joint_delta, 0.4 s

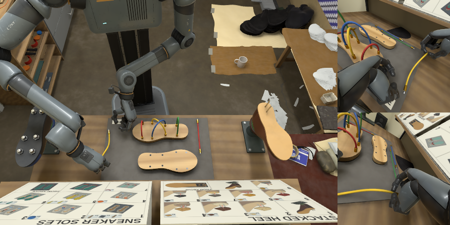R joints 38 63 -68 102 65 -31 2, 545 -192 65, -4 0 -100, 68 74 -3, 0, tips 17 36 108, 24 52 109, 6 44 68, -13 41 60. L joints -5 12 -66 98 -37 -61 136, 377 -110 46, 25 -67 -70, -75 -59 30, 7, tips 17 -30 107, 25 -62 108, 6 -44 75, -13 -40 67. Torso joints 729. Base. Camera 866 6 998, -47 12 -87, 19 98 3

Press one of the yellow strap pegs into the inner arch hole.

R452612568647562434734500t501510495i499491494m500500499r500501498 L500502502502501501499500t500500500i500500500m500500500r500500500 B500500500
